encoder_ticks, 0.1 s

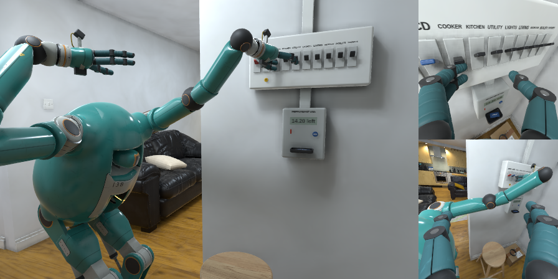R joints 67 85 50 139 125 -60 111, 254 -139 1239, 38 92 -7, 91 -37 17, 126, tips 0 -75 146, 12 74 147, -12 74 147. L joints 137 10 10 29 -71 -96 140, 710 231 1265, 44 87 -21, 89 -45 2, 74, tips 0 46 145, 12 -45 147, -12 -45 146. Torso joints 333. Camera 867 -814 1104, -40 91 -12, 91 41 -1
2808,3012,2618,3628,3473,1370,3312,126,0,-75,146,12,74,147,-12,74,147,3611,2161,2163,2374,1245,951,3641,74,0,46,145,12,-45,147,-12,-45,146,333

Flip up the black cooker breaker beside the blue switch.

2808,3013,2618,3628,3472,1370,3313,126,0,-75,146,12,74,147,-12,74,147,3625,2167,2166,2357,1250,959,3641,74,0,46,146,12,-45,147,-12,-45,146,333
